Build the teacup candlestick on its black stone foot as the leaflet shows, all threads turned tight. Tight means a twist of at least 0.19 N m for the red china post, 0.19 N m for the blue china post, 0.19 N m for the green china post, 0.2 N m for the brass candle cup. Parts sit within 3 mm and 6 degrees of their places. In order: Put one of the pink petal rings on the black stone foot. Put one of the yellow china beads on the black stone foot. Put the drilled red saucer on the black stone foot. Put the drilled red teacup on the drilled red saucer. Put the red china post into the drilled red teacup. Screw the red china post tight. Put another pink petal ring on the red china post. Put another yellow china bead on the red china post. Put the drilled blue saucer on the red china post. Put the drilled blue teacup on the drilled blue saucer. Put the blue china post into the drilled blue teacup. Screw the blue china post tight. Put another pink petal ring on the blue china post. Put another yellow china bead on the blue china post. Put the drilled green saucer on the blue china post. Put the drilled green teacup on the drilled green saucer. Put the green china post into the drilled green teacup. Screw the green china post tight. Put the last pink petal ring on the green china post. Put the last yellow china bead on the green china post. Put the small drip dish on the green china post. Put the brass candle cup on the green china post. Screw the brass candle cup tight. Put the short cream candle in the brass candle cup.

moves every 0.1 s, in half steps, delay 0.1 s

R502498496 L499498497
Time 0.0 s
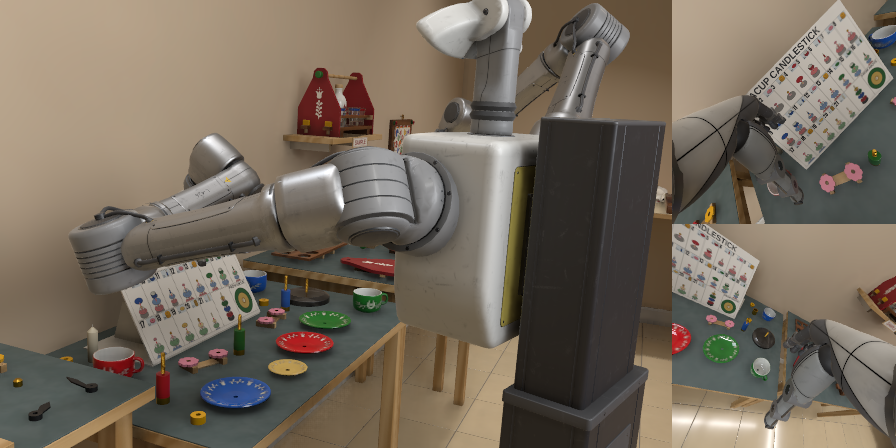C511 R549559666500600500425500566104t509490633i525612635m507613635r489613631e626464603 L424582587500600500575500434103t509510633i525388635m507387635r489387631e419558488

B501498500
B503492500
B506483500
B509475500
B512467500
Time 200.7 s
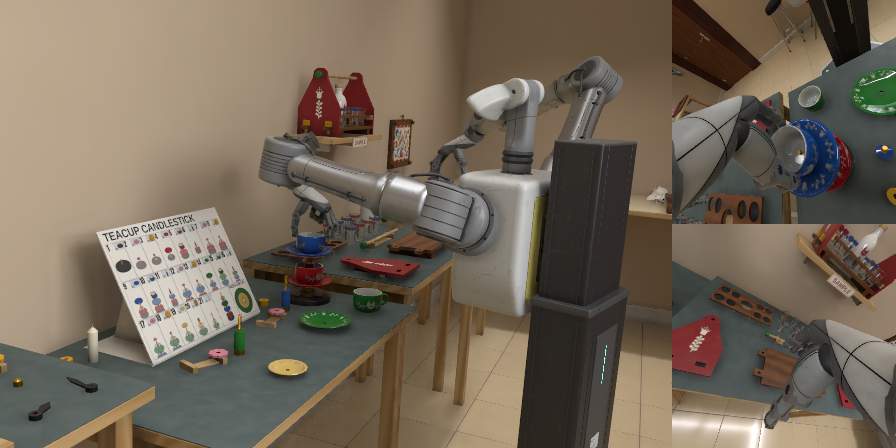C511 R589559778500600500424500565104t509490633i525612635m507613635r489613631e669482705 L485596714491599514401490504070t511494634i526408635m507408635r489453560e470536626

L500496496500506500500t498475498
L500496496500514500500t498475498
L500498496500524500500t498475498
L499498497500534500500t498475498e523506534
L502498496500538500500t498475498
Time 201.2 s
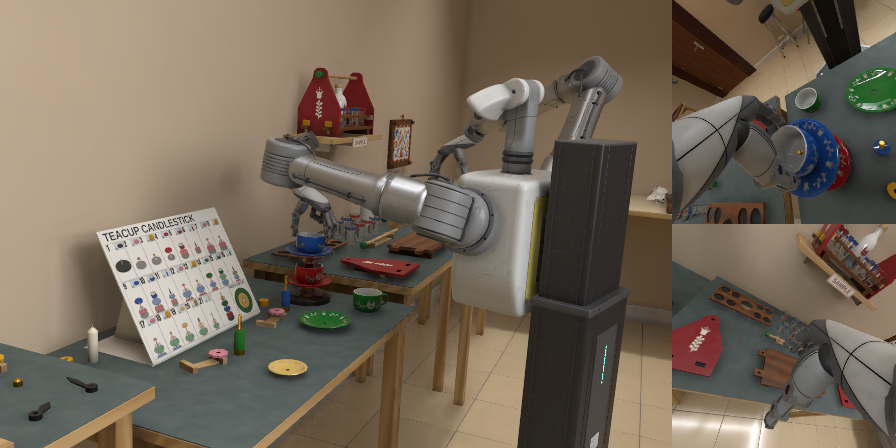C511 R589559778500600500424500565104t509490633i525612635m507613635r489613631e669482705 L485596714492599514401490514070t511494634i526408635m507408635r489453560e471537628

L500496496500540500500t498475498
L500498496500540500500t498475498
L500498496500540500500t498475498
L500498496499538502500t498475498
L500498496499538502500t498475498
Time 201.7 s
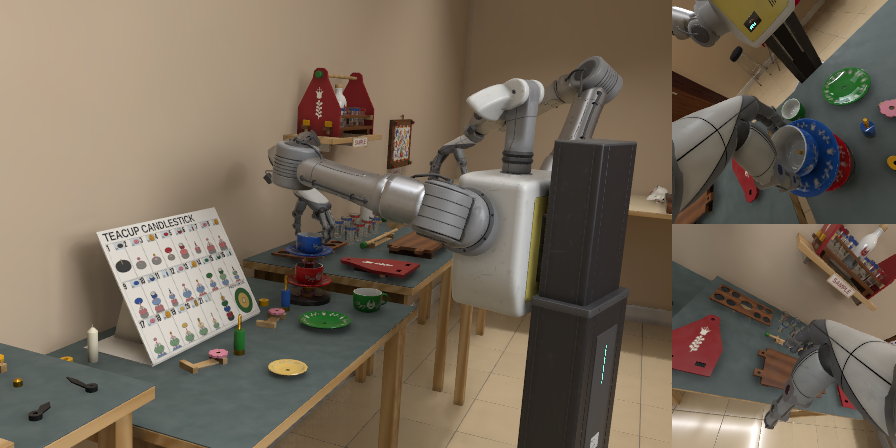C511 R589559778500600500424500565104t509490633i525612635m507613635r489613631e669482705 L485596714498599516413491548069t511494634i526408635m507408635r489453560e477539636

L502498496500534500500t498475498e527502530
L500500496502530501500t498475498
L500500496501522503500t498475498
L500500496499514502500t498475498i499513500
L501500498500508500500t498475498
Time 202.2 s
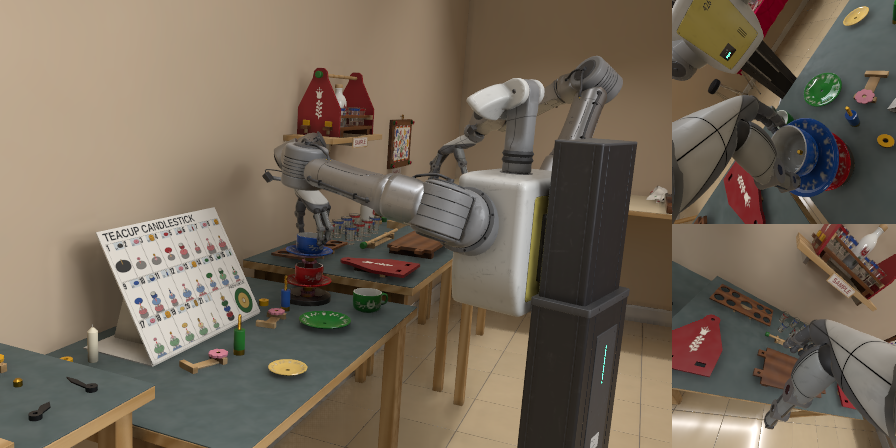C511 R589559778500600500424500565104t509490633i525612635m507613635r489613631e669482705 L485596714503599517430490571069t511494634i526408635m507408635r489453560e481540641

Lt498475498
Lt498476498
Lt498475498
Lt498475498
L502498496t498475498
Lt498475498
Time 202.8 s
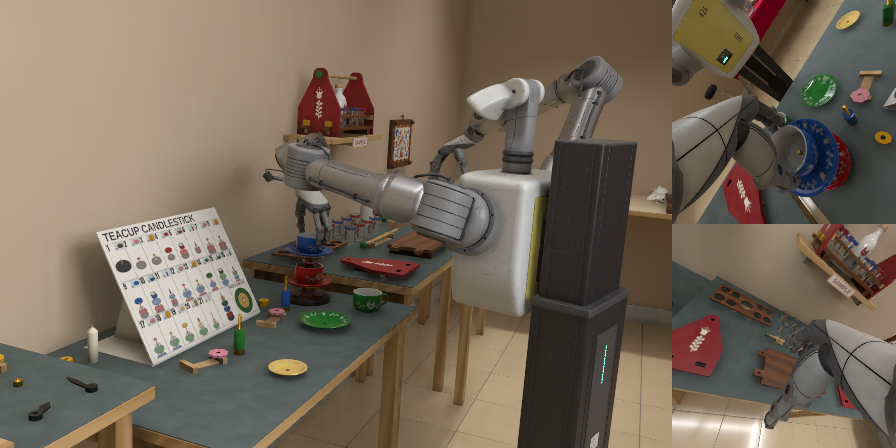C511 R589559778500600500424500565104t509490633i525612635m507613635r489613631e669482705 L485596714503599516433490573069t511494634i526408636m507408635r489453560e482540642

Lt498475498
Lt498475498
Lt498475498
Lt498475498
Lt498475498
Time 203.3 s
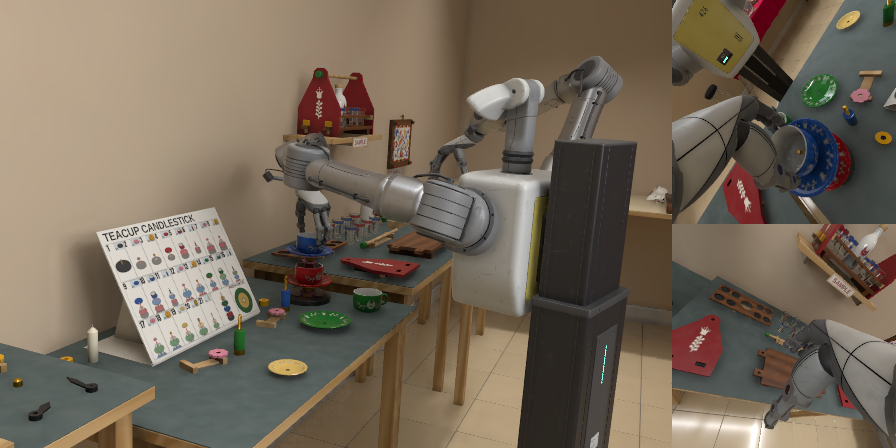C511 R589559778500600500424500565104t509490633i525612635m507613635r489613631e669482705 L485596714503599516433490573069t511494634i526408636m507408635r489453560e482540642

Lt498475498
Lt498483499i499509500m500508499
Lt499495500i500503500m500502500
L499500497t500501500i500499500m500499500
hold
Li500499500m500499500
L502500496t500501500i500499500m500499500
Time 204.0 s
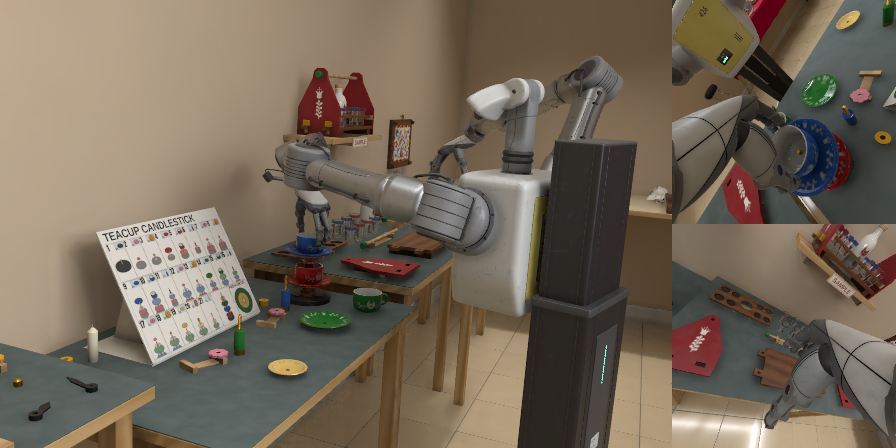C511 R589559778500600500424500565104t509490633i525612635m507613635r489613631e669482705 L485596714503599516433490573073t511496634i526406636m507407636r489453560e482540642

L502496496t500503500i500497500m500497500
L502478496t499506500i499493500m500491500r500502504
L502460496t499506500i499492500m500491500r500501505
L500454496t500503500r500501506
L500460496r500501506
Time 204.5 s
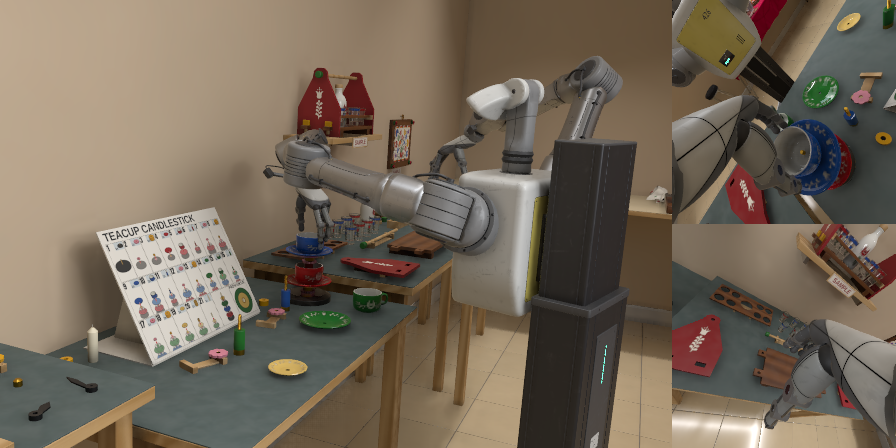C511 R589559778500600500424500565104t509490633i525612635m507613635r489613631e669482705 L485592714503599516433490573086t510502634i526399636m507399636r489455563e483539642

L500474496m499499500r500501505
Lr500502504
hold
hold
L500484487
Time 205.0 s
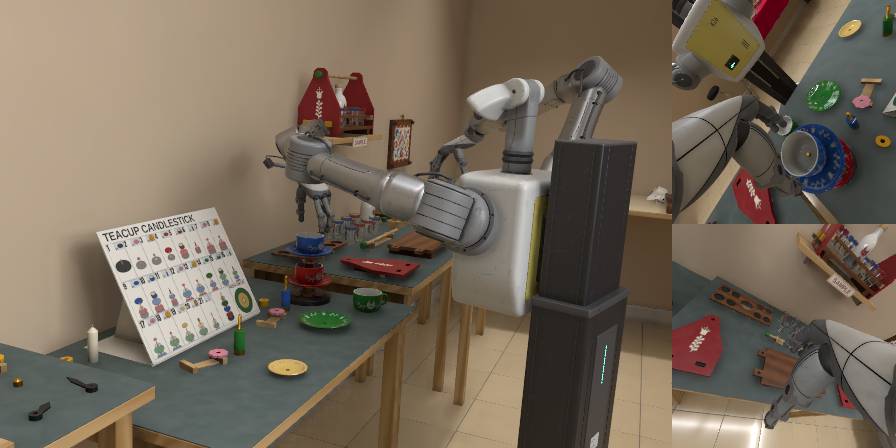C511 R589559778500600500424500565104t509490633i525612635m507613635r489613631e669482705 L485587714503599516433490573089t510502634i526397636m507396636r489457571e483536642

L498470472
L492458444e463470450
L490456419e448464426
L488454401
L488454397
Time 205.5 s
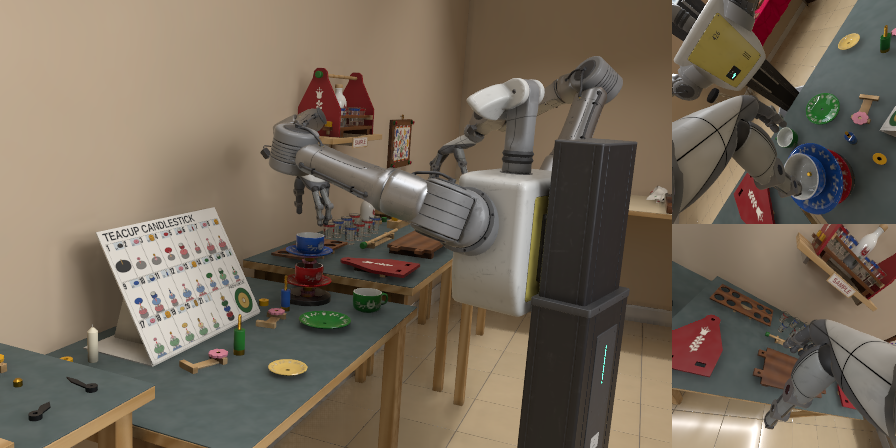C511 R589559778500600500424500565104t509490633i525612635m507613635r489613631e669482705 L483579701503599517433489573089t510502634i526397636m507396636r489457571e475530631

L486452396
L487454399e465476410
L488460404e474474419
L490468414e481480427
L492484437
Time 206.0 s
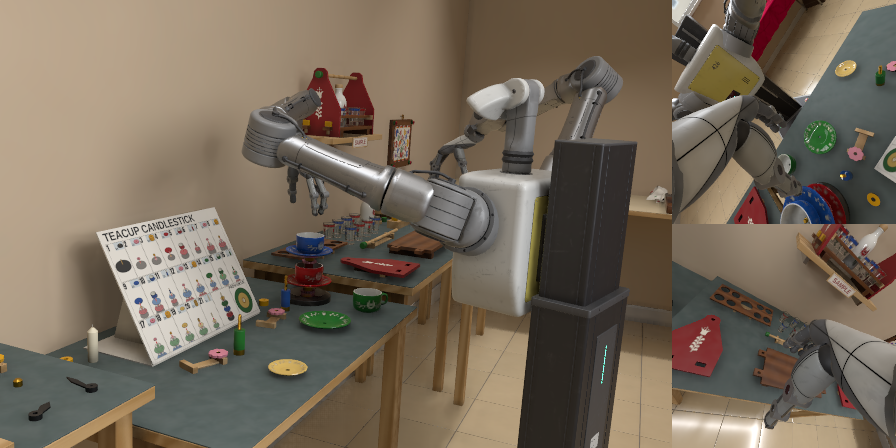C511 R589559778500600500424500565104t509490633i525612635m507613635r489613631e669482706 L480568676503598517433489573089t510502634i526397636m507396636r489457571e464523606

L495500461
L498506481
hold
hold
hold
hold
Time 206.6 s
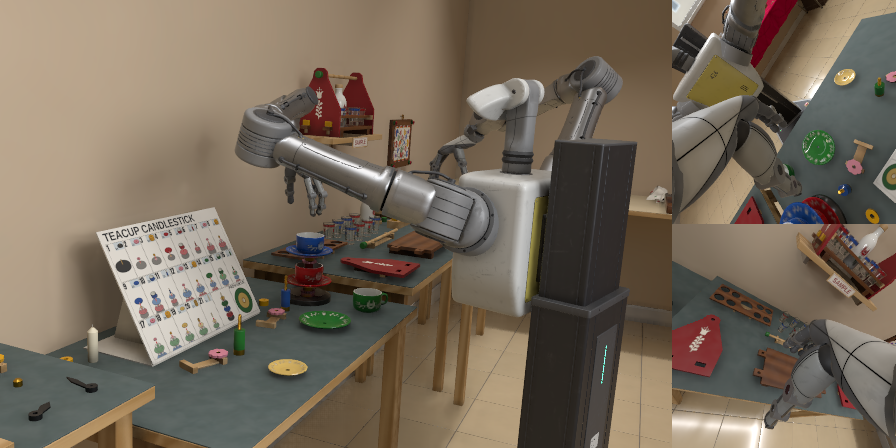C511 R589559778500600500424500565104t509490633i525612635m507613635r489613631e669482706 L479567669503599517433490573089t510502634i526397636m507396636r489457571e461522597

L499498497
L497498496
hold
L499500497
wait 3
L499498497499498502500
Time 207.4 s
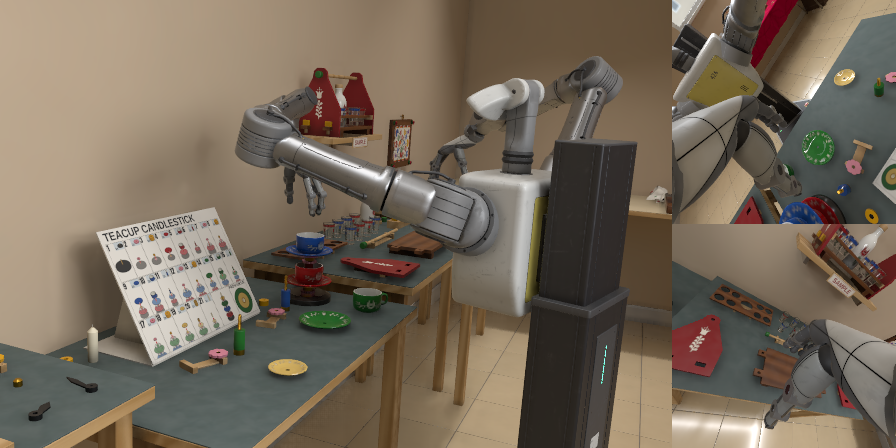C511 R589559778500600500424500565104t509490633i525612635m507613635r489613631e669482705 L479567669503599516433490573089t510502634i526397636m507396636r489457571e461522597

L497500496497494505500
L493504496497486510500
L489506495495478513500e498502499
L485506494494470517500e496508498
L482510495493464523500e497508496
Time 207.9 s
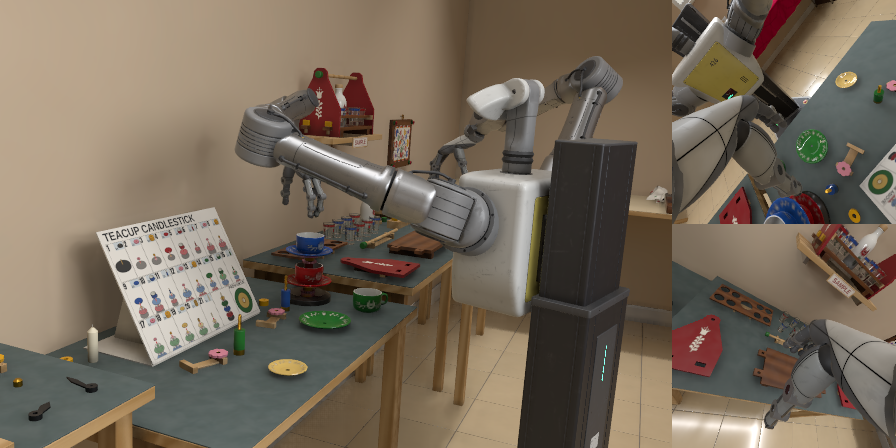C511 R589559778500600500424500565104t509490633i525612635m507613635r489613631e669482706 L477568669494599513425487565089t510502634i526397636m507396636r489457571e461522597

L480512494493456528500e496506494
L479510494493448530500e496506491
L477510493495442531500e496506491
L476510494497438532500e497506489
L478510495499432533500e497506489
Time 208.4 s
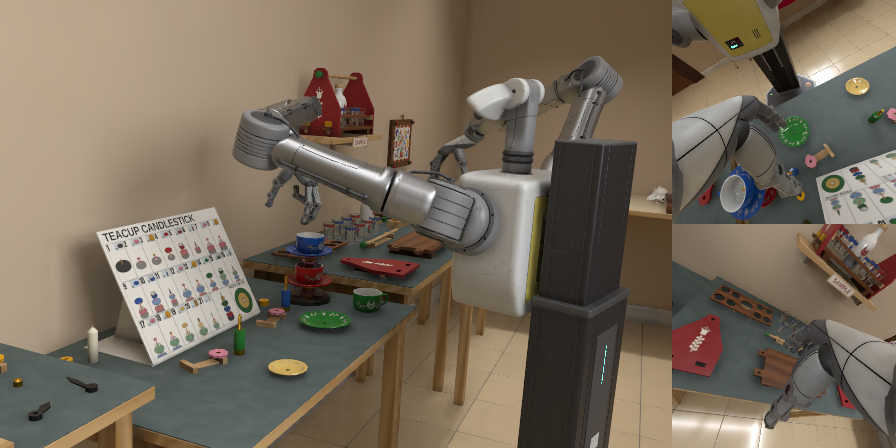C511 R589559778500600500424500565104t509490633i525612635m507613635r489613631e669482706 L470571667465594497409468527089t510502634i526397636m507396636r489457571e460523594

L481510497501426532500e496506487
L485510499506424532500e495508488
L486510502511422531500e494510486
L488510505515420528500e495508484
L491508509519418523500e496506482
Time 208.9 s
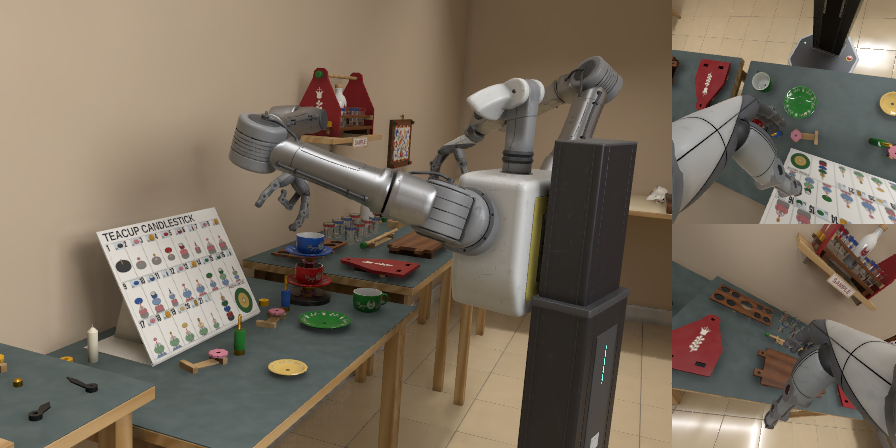C511 R589559778500600500424500565104t509490633i525612635m507613635r489613631e669482706 L464574667451582470426443465089t510502634i526397636m506396636r489457571e459524591

L495506513524418519500e495510484
L498504517528420516500
L499504520531424514500
L502502521534428508500
L506500523536434505500
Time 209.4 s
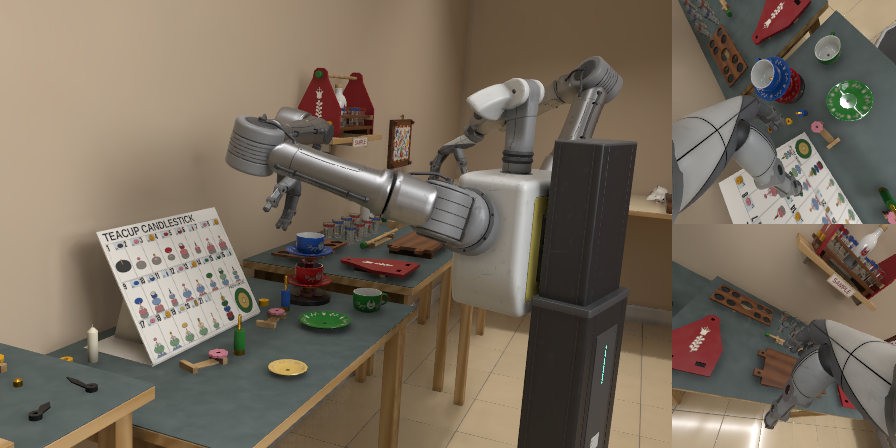C511 R589559778500600500424500565104t509490633i525612635m507613635r489613631e669482706 L464576671466584458480450416089t510502634i526397636m506396636r489457571e458526587

L507496526538438501500
L507494526537442499500
L510492525537448494500e498502486
L511492523535456493500e498502486
L511490522533462492500e497504487
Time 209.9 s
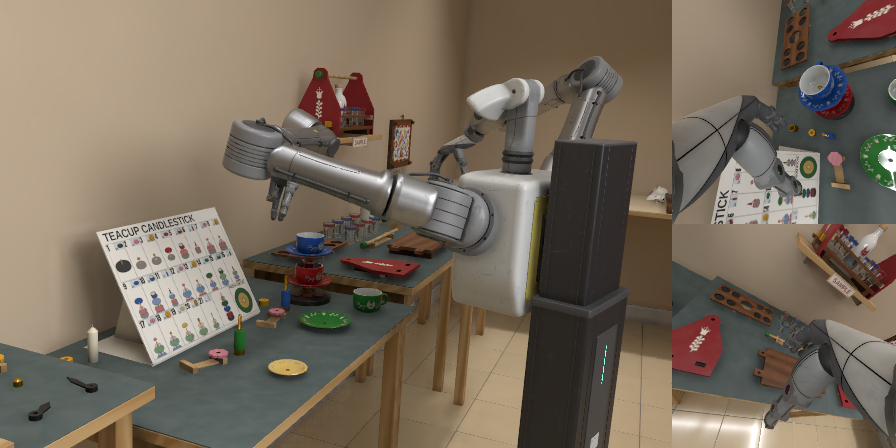C511 R589559778500600500424500565104t509490633i525612635m507613635r489613631e669482706 L466575680487596475528479406089t510502634i526397636m506396636r489457571e457527583

L511490519530466490500e497508492
L511490514525472490500e497508492
L510490512520478492500e498504495
L507490508517484493500e500502496
L506492505512488495500e499502497
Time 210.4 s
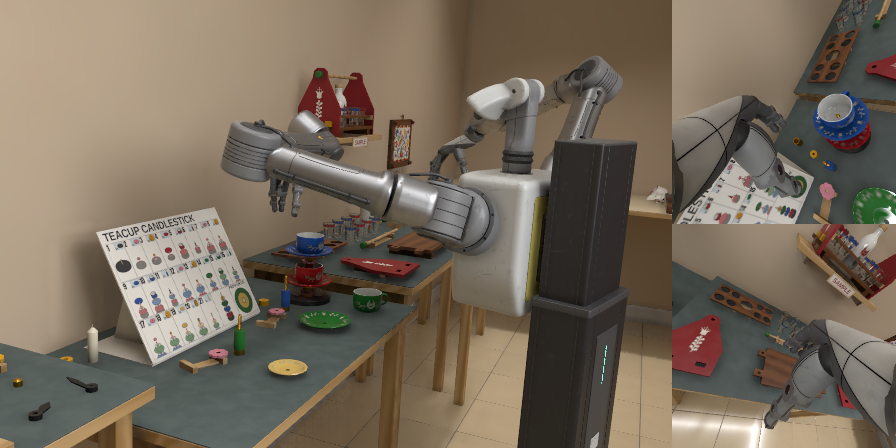C511 R589559778500600500424500565104t509490633i525612635m507613635r489613631e669482706 L469573685498600495552497414089t510502634i526397636m506396636r489457571e457528580

L504496502508492497500
hold
hold
hold
L501498498500498500500t501496500i500501500m500503500
L501502498500494500500t501493501i500505500m500506500
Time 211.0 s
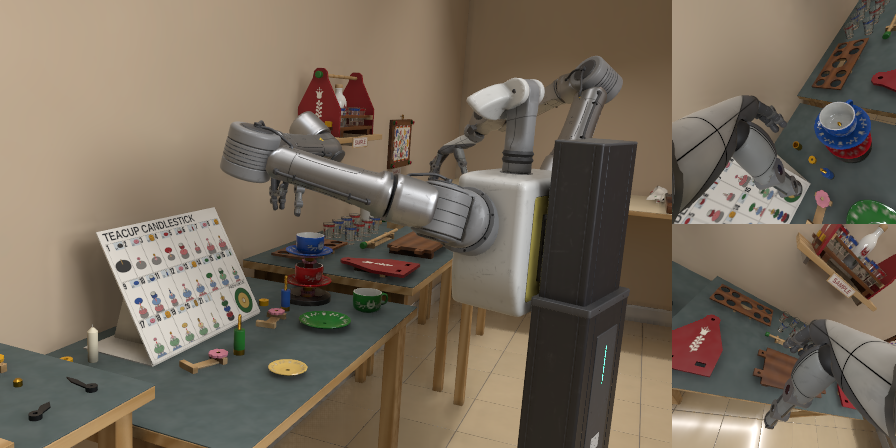C511 R589559778500600500424500565104t509490633i525612635m507613635r489613631e669482706 L470572687500600500556500417089t510502634i526397636m506396636r489457571e457528579

L502524496500490500500t502490501i500508500m500509500
L502552496500488500500t502489500i500510500m500510500
L499578497500488500500t502491500i500510500m500511500
L499592497500486500500t501492500i500510500m500511500
L502598496500484500500t501492500i500509500m500505500e493554519
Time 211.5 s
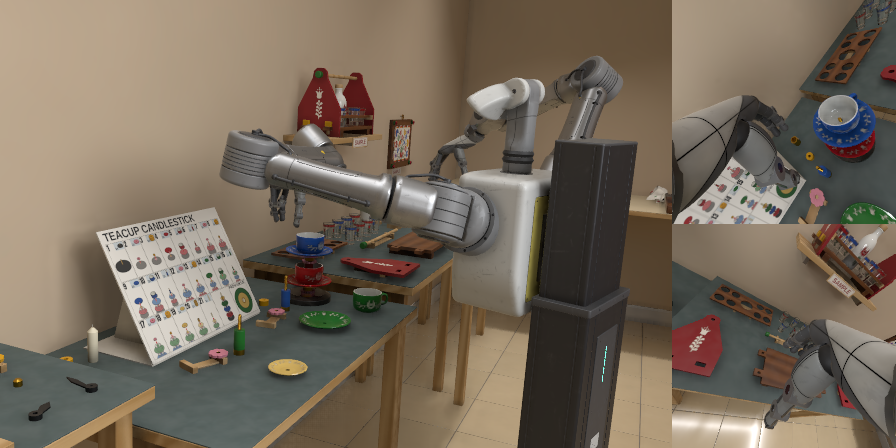C511 R589559778500600500424500565104t509490633i525612635m507613635r489613631e669482706 L470582687500600500563500422064t512489634i525408636m506409636r489457571e456534581

L502596496500484500500t500498500i500504500m500505500e494554520
L501590498500486500500t500498500i500503500e495556518
L501580498500486500500i500502499e497556519
L501562498500490500500t500491499i500506499m500504499r500499499e499542515
L501538498502494501500t500498500i500501500m501500500r500500501
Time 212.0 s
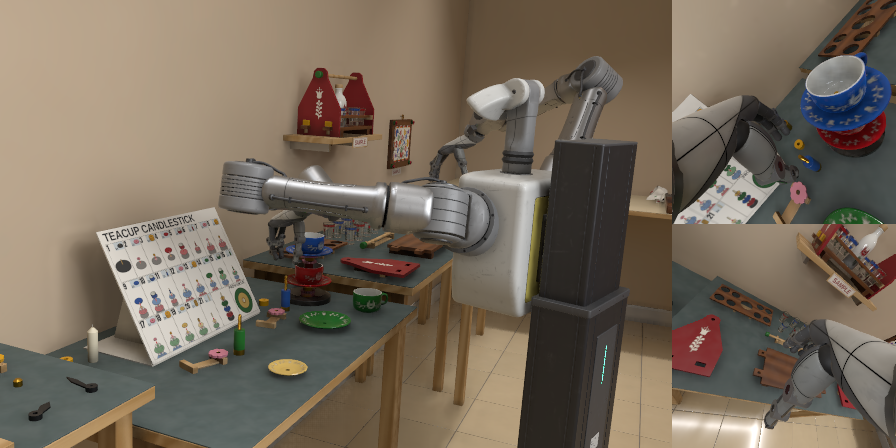C511 R589559778500600500424500565104t509490633i525612635m507613635r489613631e669482706 L470607686500600499573499431050t513483634i525417636m506417636r489457571e454548586

L502518496r500500501
Lr500500501
Li500499500
hold
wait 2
L499516497t501496500i500504500m499504500
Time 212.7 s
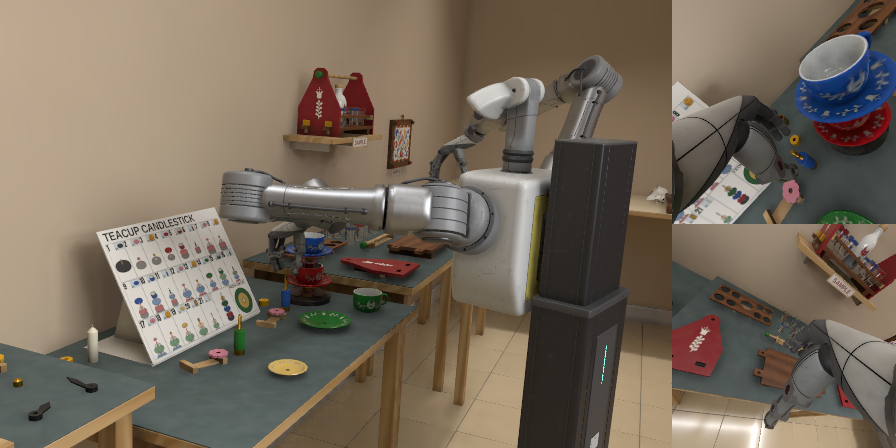C511 R589559778500600500424500565104t509490633i525612635m507613635r489613631e669481706 L470612686500600500575500433047t513481634i525418636m507417636r489456572e454552587

L499534497t501494500i500505500m499506500
L498548499i500505500
L498552499t501495500i500505500m500506500
L499550497t501495500i500505500m500505500
L501542498i500505500m500506500e503526508
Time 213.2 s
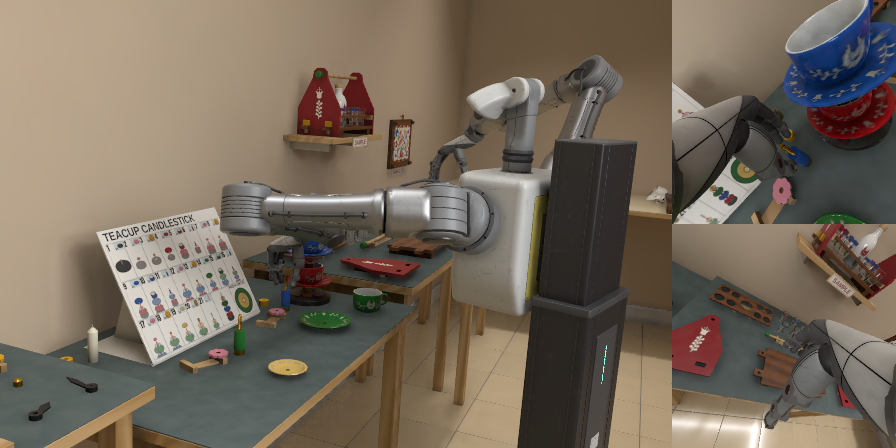C511 R589559778500600500424500565104t509490633i525612635m507613635r489613631e669481706 L470623687500600500575500433034t514475634i525424636m506425636r489456572e454558587

L501524498t501495500i500505500m500506500
L501508498500498500500t501495500i500505500m500506500
Lt501495500i500505500m500506500
L499498497500500500500t501495500i500506500m500506500
Lt500501500i500506500m500501500
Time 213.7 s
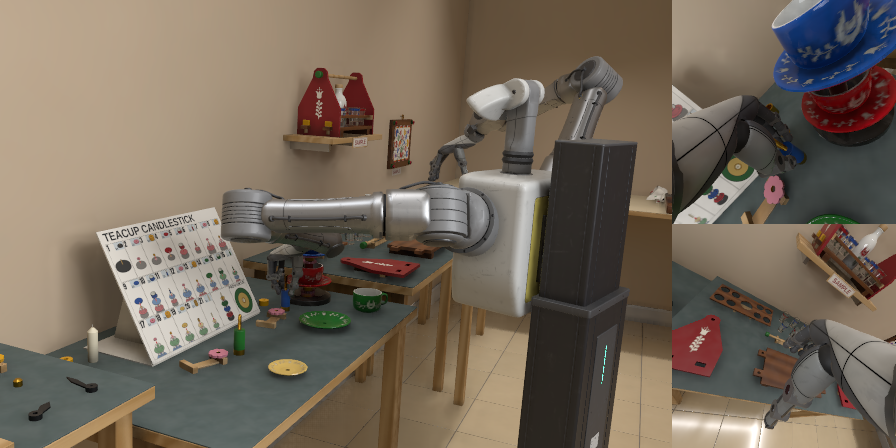C511 R589559778500600500424500565104t509490633i525612635m507613635r489613631e669482705 L470628687500600500575500434020t515469635i526432636m506433636r489456572e455561588

Lt500498500i500501500m500502499
Lt502485496i499505498m500507497r500500498
Lt503473491i498509496m500512495r500500497
Lt503474491i498511496m500512495r500500497
Lt503475491i498512496m499513494r500500497
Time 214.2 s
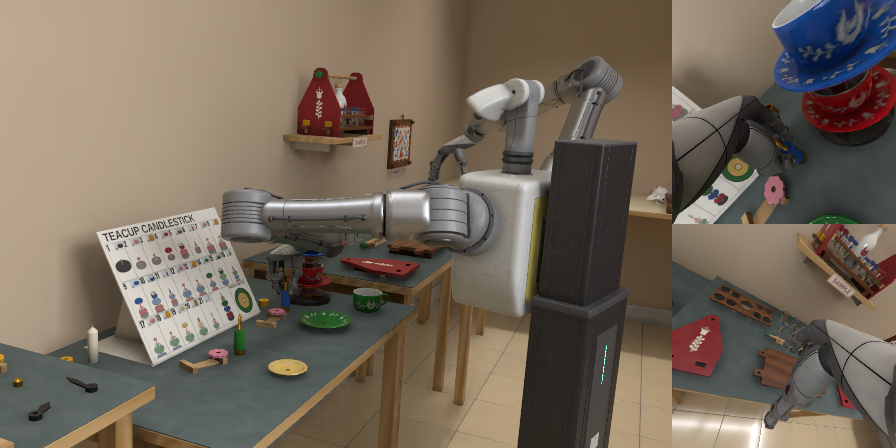C511 R589559778500600500424500565104t509490633i525612635m507613635r489613631e669482706 L470628687500600500575500434016t516467634i526434635m507434636r489456569e455561588

Lt502476492r500500497
Lt502476492r500500497
Lt502476492r500500497
Lt502476492r500499497
L501494498t502476492r500499497
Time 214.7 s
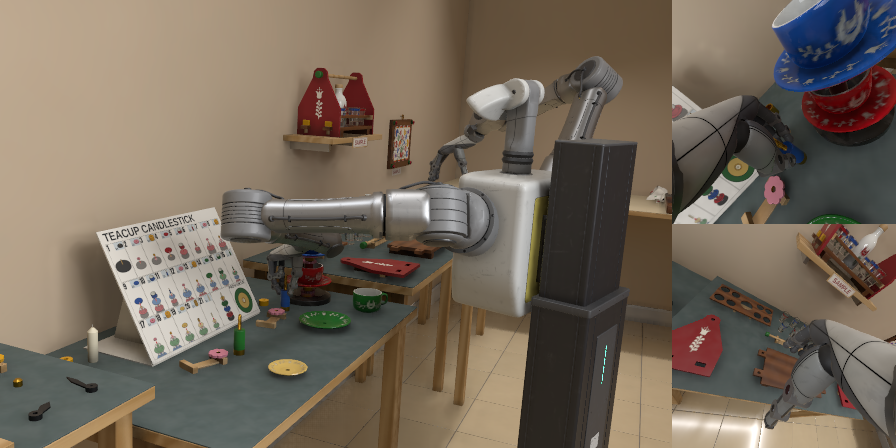C511 R589559778500600500424500565104t509490633i525612635m507613635r489613631e669482706 L470628687500600500575500434016t516467634i526434635m506434636r489456565e455561588

L501478498500498500500t502476492r500499497
L501458498500494500500t502476492
L501430498500488500500t502476492r500499498
L501408498500484500500t502475491i498513496e499444511
L499392502500480500500t503471489i497514495m500515494r500498499e503434517
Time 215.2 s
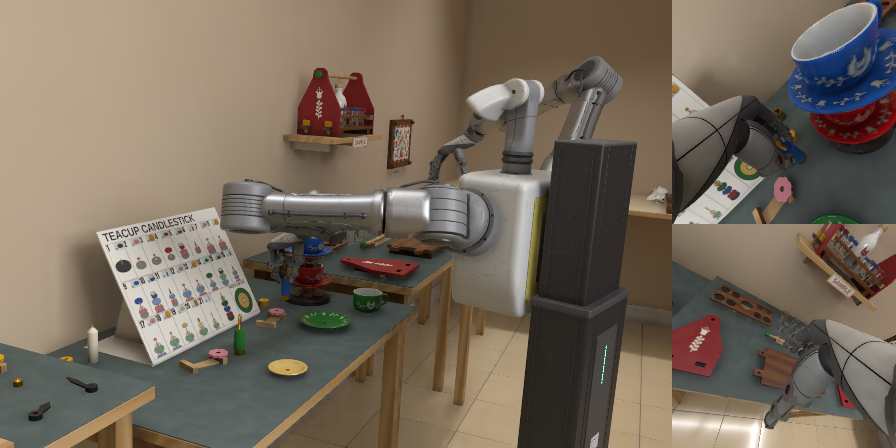C511 R589559778500600500424500565104t509490633i525612635m507613635r489613631e669482705 L470617687500600500579500438016t516467634i526434635m506434636r489455561e455557589

L499388506500478500500t503468487i497516494m500516492e505430521
L499388511500476500500t503467486m500517492e511430531
L496392516500476500500t503467487
L497402528500476500500t503467487
L500416540500476500500t503467487m498517492
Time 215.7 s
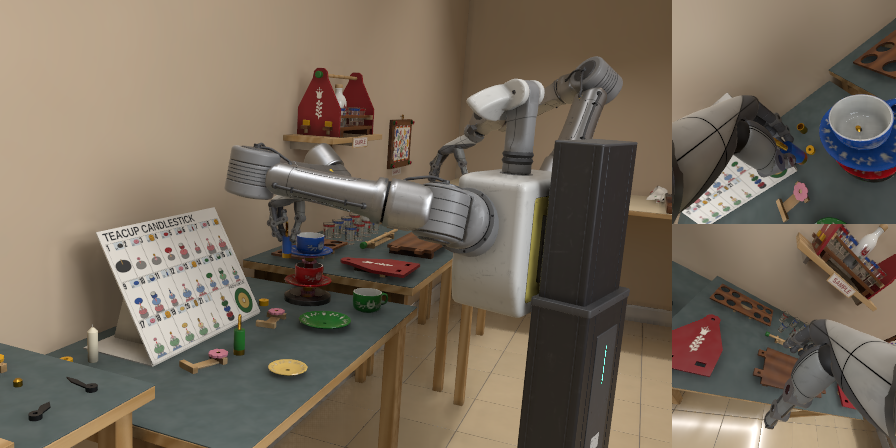C511 R589559778500600500424500565104t509490633i525612635m507613635r489613631e669482705 L469589690501600500590500456016t516467634i526435636m508434636r489453560e457540594

L516426556499482502500t503467486
L536434566499490502500t503467486
L552462569501488503500t504467487e541474591
L558492566502484501500t503467487e547484593
L552516556502482501500t504467487e547482580
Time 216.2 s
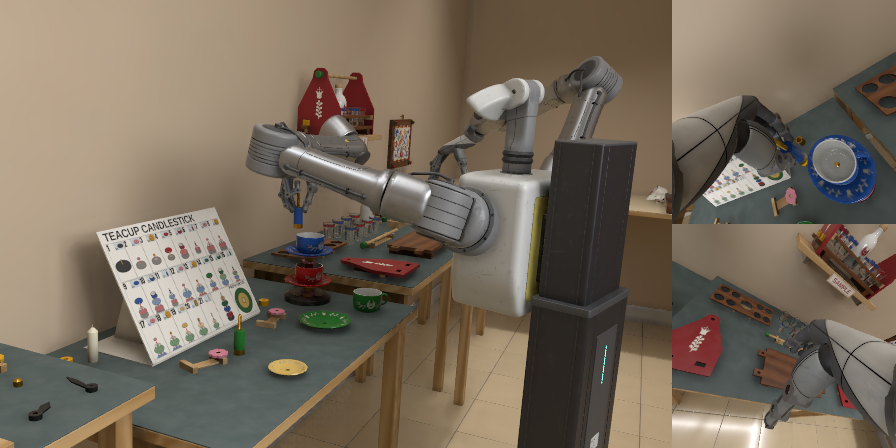C511 R589559778500600500424500565104t509490633i525612635m507613635r489613631e669482705 L477575706500600500595500470015t516466634i526435636m507434636r489453560e465530613

L540530541500482500500t504467487e541488564
L521540520t504467487e521506538
L507546504502496501500t504467487
L500546496t504467487
L500538496t504467487
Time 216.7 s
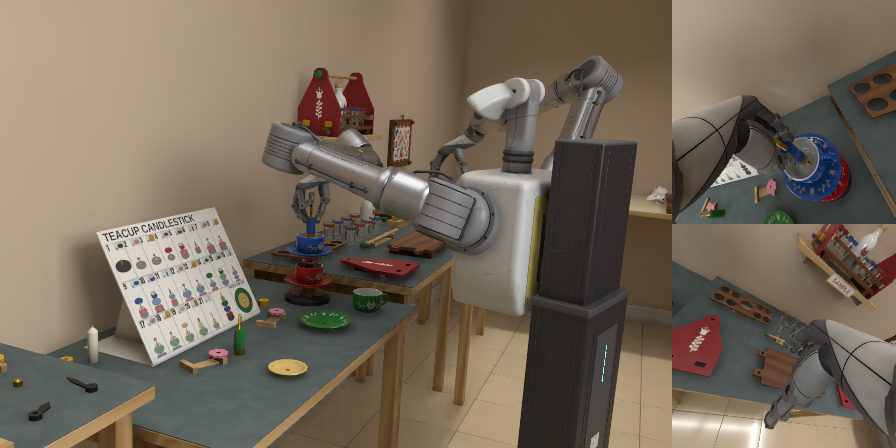C511 R589559778500600500424500565104t509490633i525612635m507613635r489613631e669481705 L484585714500600500598500480015t516466634i526435636m507434636r489453560e472529627

L501522498t504467487
Lt504467487
Lt504467487
Lt504467487
Lt504467487
Lt504467487
L500498496t504467487
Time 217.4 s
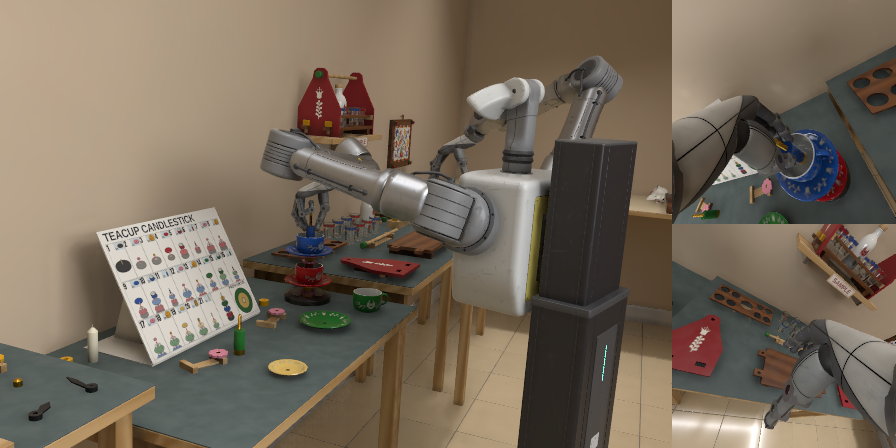C511 R589559778500600500424500565104t509490633i525612635m507613635r489613631e669481705 L484589714500600500598500480015t516466634i526435636m507434636r489453560e471533627

L498500495t504467487
L498502495t504467487
L500504496t504467487
L502506496t504467487
L502508496t504467487
L499508497t504467487
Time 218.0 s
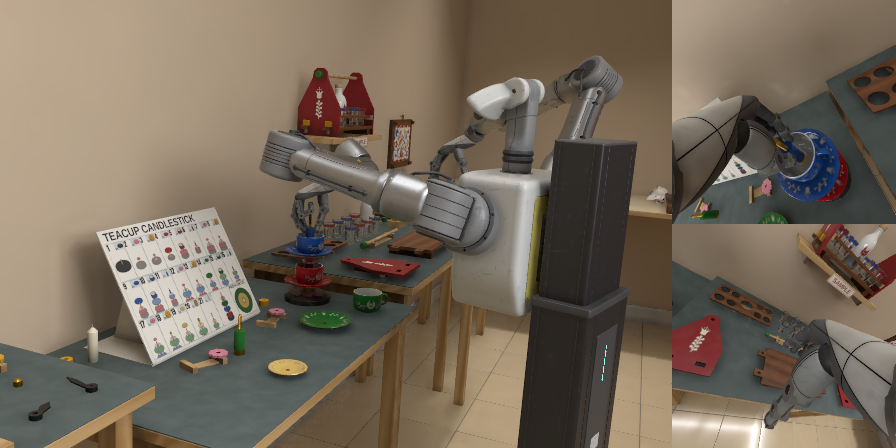C511 R589559778500600500424500565104t509490633i525612635m507613635r489613631e669481705 L484590714500600500598500480015t516466634i526435636m507434636r489453560e471533627

L499506497t504467487
L499504497t504467487
Lt504467486
Lt504467486
Lt504467486
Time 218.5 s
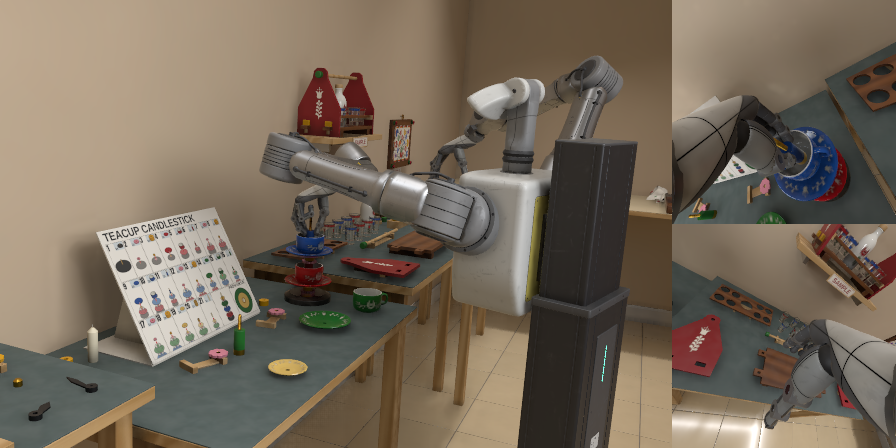C511 R590559778500600500424500565104t509490633i525612635m507613635r489613631e669481705 L484592714500600500598500480015t516467634i526435635m507435636r489453560e471535627

Lt504467486
L499498497500512500500t504468487i497515494m498516492
L499498497500534500500t504470488m498515493
L499500497501562498500t504470488i497514494e471502451
L499500497501586498500t504470489i497514495m500514494
L499500497500602500500t504469488
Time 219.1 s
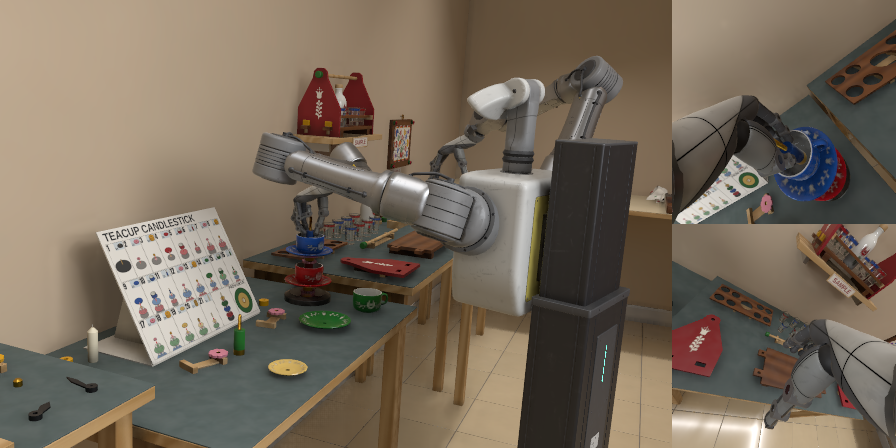C511 R589559778500600500424500565104t509490633i525612635m507613635r489613631e669482706 L484592714500600500587500450015t516467634i526435635m505435635r489453560e468535622

L499500497500608500500t504468487i498516494m501515493e463516423
L499502497501608498500t504468487m500515493
L499504497501608498500t504469487i497515494
L501506498502606496500t504469488
L501506498502600496500t504470488
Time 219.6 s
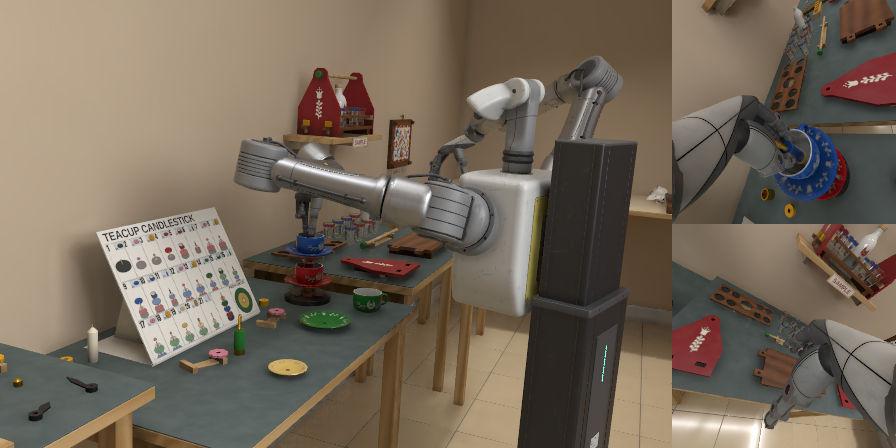C511 R589559778500600500424500565104t509490633i525612635m507613635r489613631e669482706 L484592714500600499509499400015t516466634i526435635m506435636r489453560e460537605

L498506499501598498500t504468487i497516494
L500506500501600498500t504467487
L500506500501602498500t504467486
L501506498501606498500t504467486
L503506499500608500500t504467486e545532601
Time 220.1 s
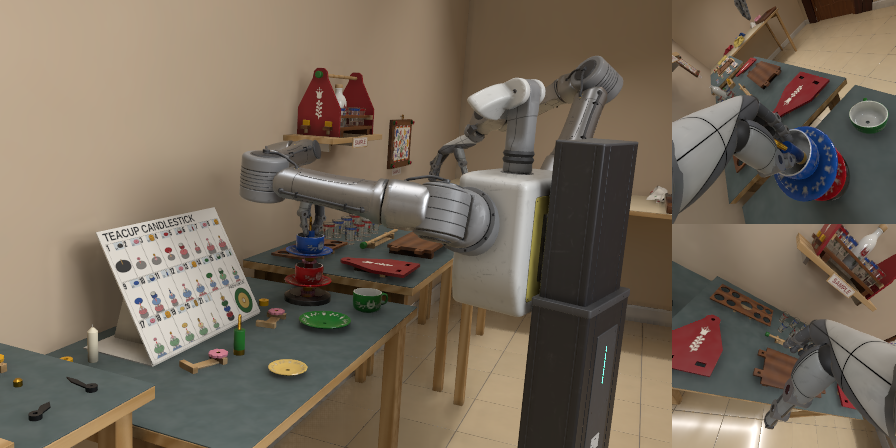C511 R589559778500600500424500565104t509490633i525612635m507613635r489613631e669482706 L484592714500600500427500432015t516466634i525435635m506435635r489453560e461543610

L503506499498608499500t504467487
L503506499498608499500t503467487
L503506499498608499500t503467487e594496620
L504506497498596499500t503467487
L505506498497556501500t503468487
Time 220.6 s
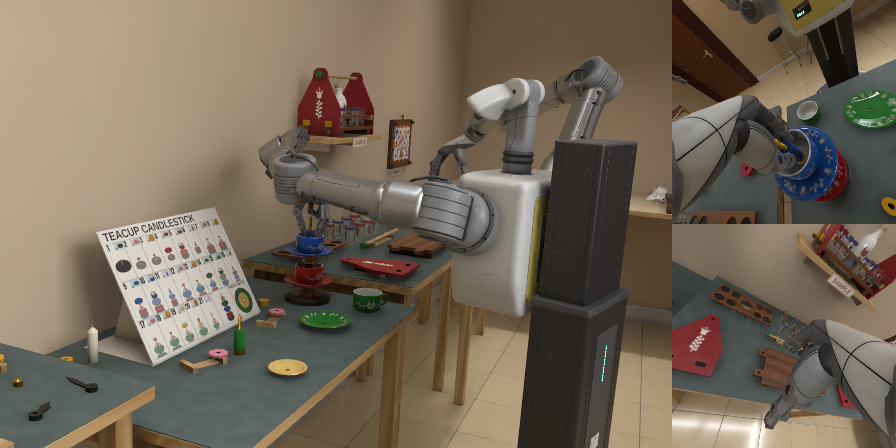C511 R589559778500600500424500565104t509490633i525612635m507613635r489613631e669482706 L484592714500600500402500521015t516466634i525435635m506435635r489453560e476547637

L505506498499520502500t503467487
Lt503467486
Lt503467486
Lt502478493i498511497m500510496
L504502497t500495499i500503499m500502499
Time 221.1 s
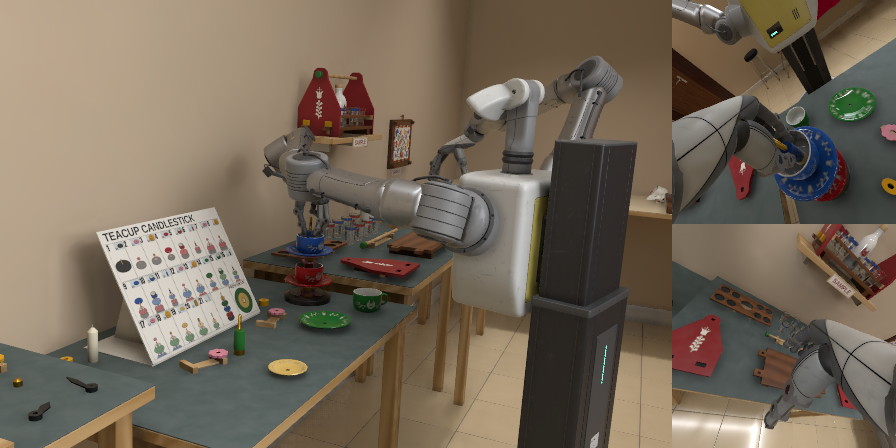C511 R589559778500600500424500565104t509490633i525612635m507613635r489613631e669482705 L484592714500600500407500536015t516467634i525435635m506435635r489453560e483546644

L504500497500496500500t500501500i500499500m500499500
L504502497500484500500
L503502499500466500500i500499500m500499500
L501500498501436498500t500500499i500499500m500499500e447506441
L500498496501408498500t500502500i500496500m500496500
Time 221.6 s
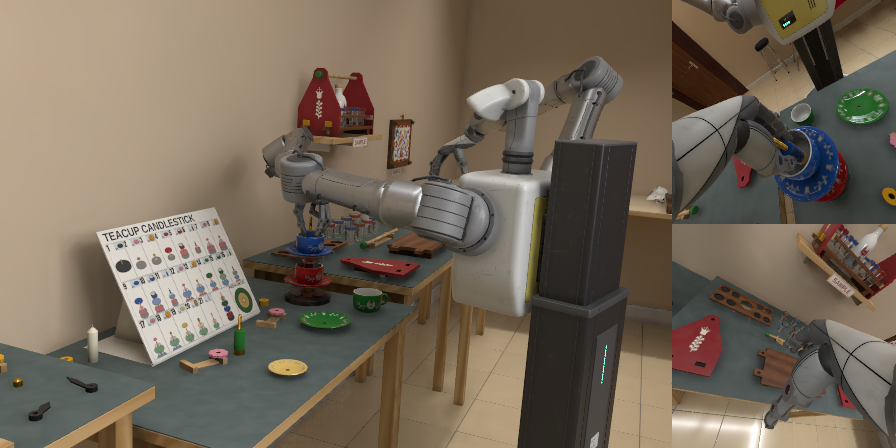C511 R589559778500600500424500565104t509490633i525612635m507613635r489613631e669482705 L485593714499600499402499519020t515470635i526433636m506434635r489453560e480547641

L501498494503396499500t499504500i499493500m500493500r500502504
L500498496503394499500i500494500m501494500r500503507e436490393
L502496496503394499500t500501500i500498500r500503507
L502496496503394499500r500501506
L502498496504398497500t500499500r500500504
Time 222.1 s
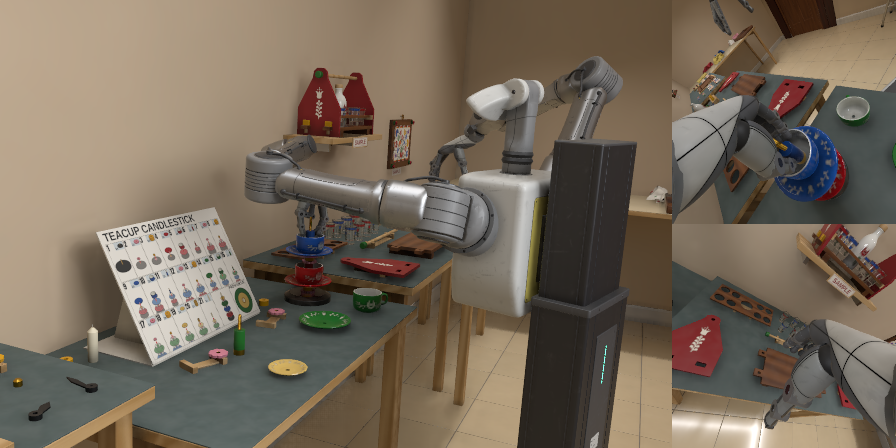C511 R589559778500600500424500565104t509490633i525612635m507613635r489613631e669482705 L485593714499600498427498432030t515473634i525426636m507427636r489456567e463544615

L499498497505402498500t500499500r500500503
L501496498504406500500
L504496497502408501500e500482491
L504498497502404501500r500500501
L501500498502398501500
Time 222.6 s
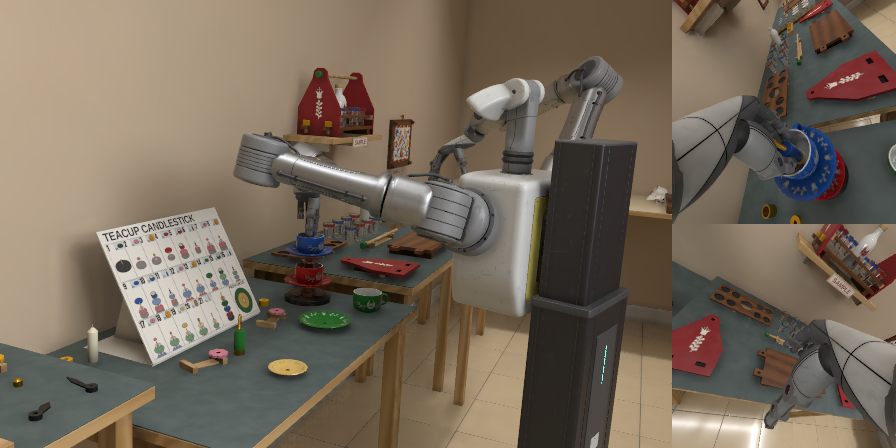C511 R589559778500600500424500565104t509490633i525612635m507613635r489613631e669482705 L485593714501600499505499400028t515472634i525427635m507427636r489456571e460534603

L500498500502394501500
L500496500501394503500e531492572
L501498498501394503500
L499496497501394503500e547486587
L499496497498394504500
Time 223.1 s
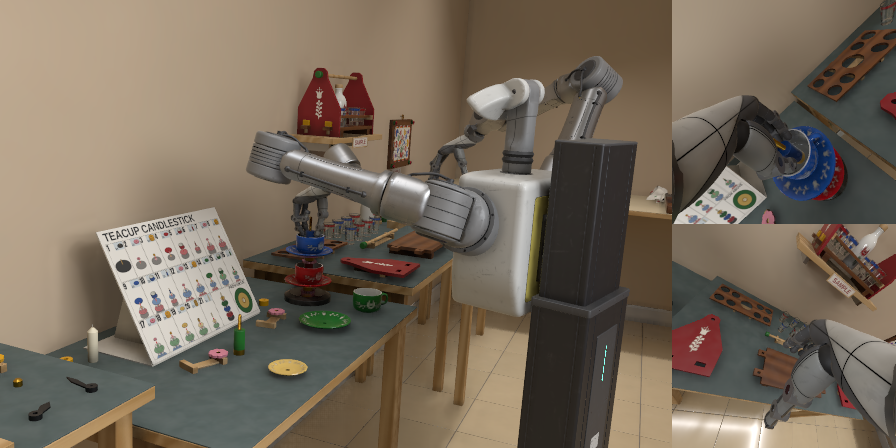C511 R589559778500600500424500565104t509490633i525612635m507613635r489613631e669482705 L485593714502600501585499447028t515472634i525427635m507427636r489456572e465534616

L501496498496394503500e565478592
L504498497496394503500e584444590
L502496496498394504500e602418586
L500494496498392504500e615422583
L500492496499394502500e618444581
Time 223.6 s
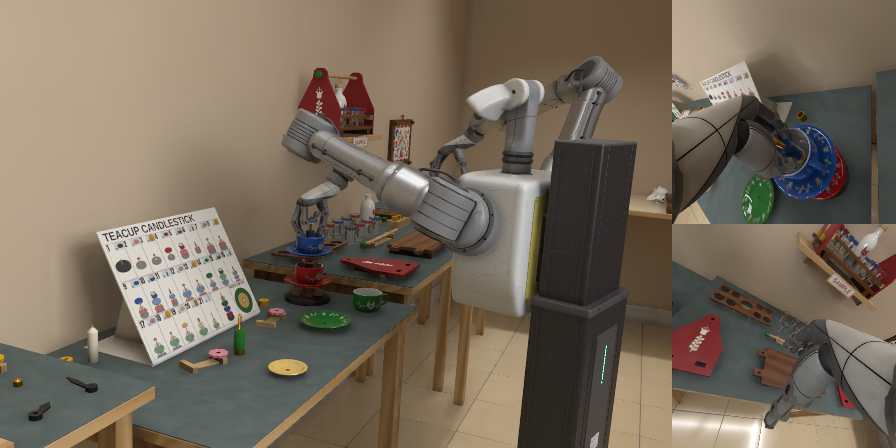C511 R589559778500600500424500565104t509490633i525612635m507613635r489613631e669482705 L485594714500600501592499539028t515472634i525427635m507427636r489456572e483523638

L501492498499424502500e589474559
L503492499499466502500e545494530
Le516502513
hold
L499496497500500500500
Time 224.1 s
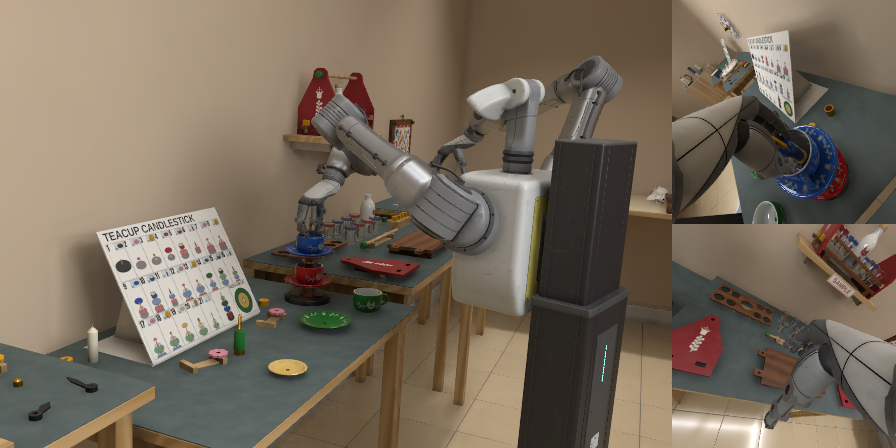C511 R589559778500600500424500565104t509490633i525612635m507613635r489613631e669481705 L485593714500600500567500574028t515472634i525427635m507427635r489456572e500514648

hold
Lt501497500i500503500m500503500
L501496498t501494500i500506500m500506500e509500505
L501494498500504500500m500506500e513494505
L501494498500510500500t501495500i500506500m500505500e514488503
